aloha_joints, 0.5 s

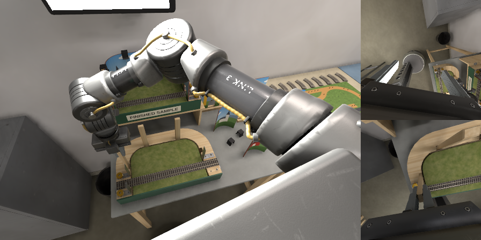R joints 92 -12 -115 78 -65 8 10, 482 59 185, -1 0 -100, -15 -99 0, 11. L joints 164 59 -134 135 -84 39 -150, 330 400 498, 0 -1 -100, 82 -57 0, 110. Torso joints 928. Base. Head -23 52. Camera 119 -29 767, 57 -24 -79, -39 -92 0
[2.861, 1.023, -2.345, 2.360, -1.463, 0.685, -2.626, 1.00, 1.609, -0.210, -2.015, 1.357, -1.131, 0.140, 0.170, 0.10, 0.928, 0.000, 0.000, 0.000, -0.403, 0.907]

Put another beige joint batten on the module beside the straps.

[2.861, 1.023, -2.345, 2.360, -1.462, 0.685, -2.626, 1.00, 1.609, -0.210, -2.015, 1.357, -1.132, 0.142, 0.170, 0.25, 0.928, 0.000, 0.000, 0.000, -0.401, 0.907]
